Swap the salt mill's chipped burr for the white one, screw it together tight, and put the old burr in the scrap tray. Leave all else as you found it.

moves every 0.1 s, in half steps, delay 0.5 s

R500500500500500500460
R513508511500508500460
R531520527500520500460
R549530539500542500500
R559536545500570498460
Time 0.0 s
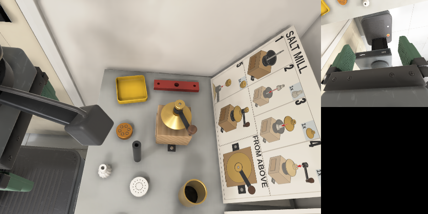C560 R468564275500600500495500400094e385496285

R560538549500586498467
R560538551502590500500
R562538551502592500500
R561540549500592498500
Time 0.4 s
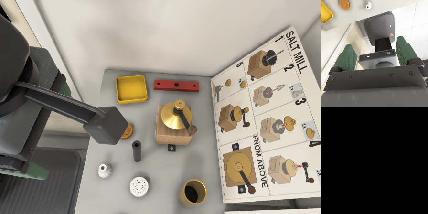C560 R474568280500600500477500403077e391498285

R560540549500592498500
R560538549501592498500
R561538549501592498500
R561540549500592500500
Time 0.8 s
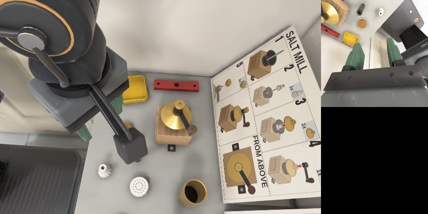C560 R487577291499600500421500438044e405503288

R560542551500592500500
R560542549500592498500
R561542549501592498500
R562544551501590498500
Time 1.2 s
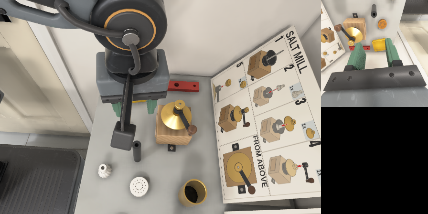C560 R501585302500600500400500504044e419513292

R554542544500570498500
R542536535500540498500
R526524520501516498500
hold
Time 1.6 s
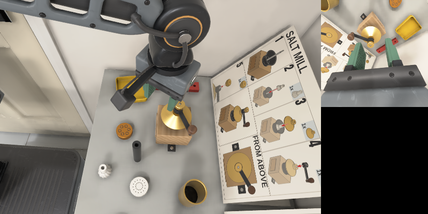C560 R514594313499600500426500567044e432527298

R502502500500502500500
hold
hold
R500506498
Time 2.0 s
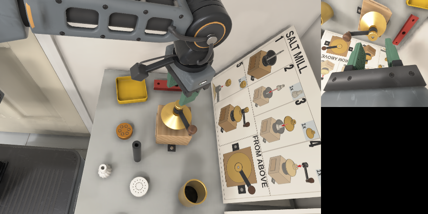C560 R523602320500600500454500589044e440543302

R501534494
R501564489
R502562491
R501540498
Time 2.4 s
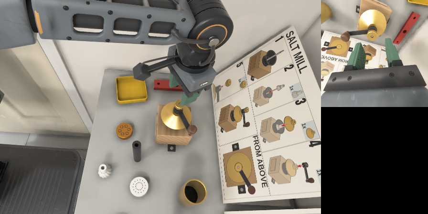C560 R523603320500600500454500589044e440544302

R500518500
hold
hold
R500498500500500500460
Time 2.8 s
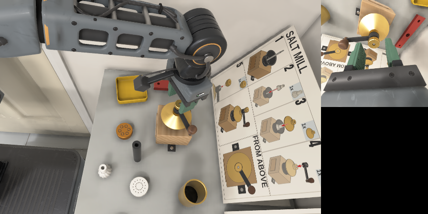C560 R523613319500600500454500589044e442547302

R500500500500500500460
R500500500500500500460
hold
R500500500500500500460
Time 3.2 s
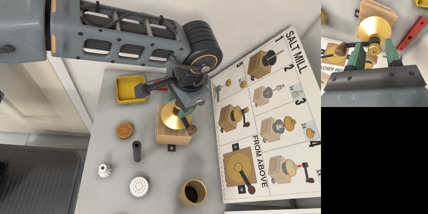C560 R523615319500600500454500589044e442548302

R500500500500500500467
hold
hold
R500500500500496500500
R500496500500484500500
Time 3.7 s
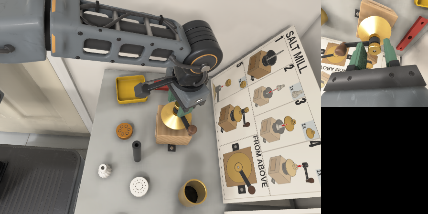C560 R523615319500600500454500589029e442548302

R500494500500468500500
R500492500500452500500
R500492500500438500500
R500492500500418500500
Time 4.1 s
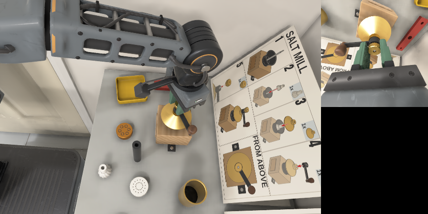C560 R523615319500600500453500589025e442548302

R500492500500400500500
R500492500500394500500
R500492500500394500500
R500492500500392500500
